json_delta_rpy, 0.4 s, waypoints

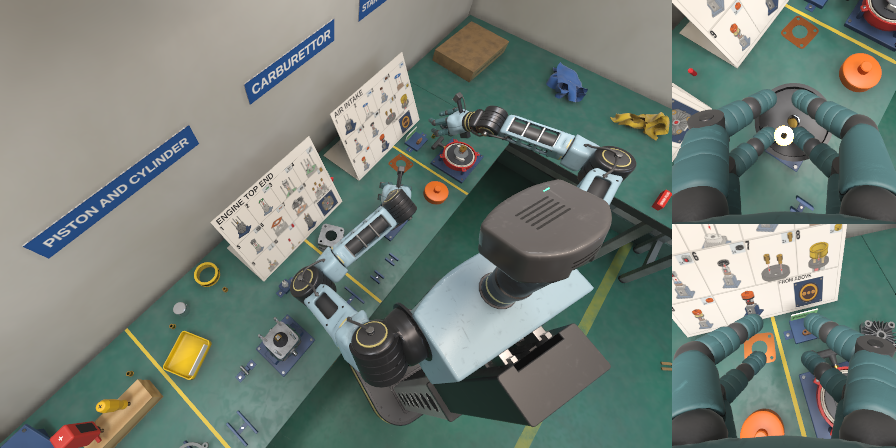R 602 -380 252, 74 7 -67, 9 -100 0, 32, tips 19 -24 131, 19 24 131, -19 24 131, -19 -24 131. L 462 -106 219, 53 -41 -74, -62 -78 -1, 11, tips 18 14 131, 19 -14 131, -19 -14 131, -19 14 131. Base. Camera 56 337 1144, 38 -22 -90, -49 -87 0

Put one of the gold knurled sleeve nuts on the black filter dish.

{"right": {"position": {"x": -0.2, "y": 0.4, "z": 0.2}, "grip": 0.29, "thumb": {"thumb_x": 0.0, "thumb_y": -0.4, "thumb_z": 0.1}, "index": {"index_x": 0.0, "index_y": 0.7, "index_z": -0.3}, "middle": {"middle_x": 0.0, "middle_y": 0.3, "middle_z": 0.1}, "ring": {"ring_x": 0.0, "ring_y": -0.3, "ring_z": 0.1}}, "left": {"position": {"x": 0.9, "y": -0.7, "z": -4.1}, "rotation": {"roll": -0.1, "pitch": -0.1, "yaw": 0.0}, "thumb": {"thumb_x": 0.0, "thumb_y": 0.2, "thumb_z": -0.1}, "index": {"index_x": 0.0, "index_y": -0.2, "index_z": 0.1}, "middle": {"middle_x": 0.0, "middle_y": 9.8, "middle_z": -3.8}, "ring": {"ring_x": 0.0, "ring_y": -10.0, "ring_z": -3.4}}}
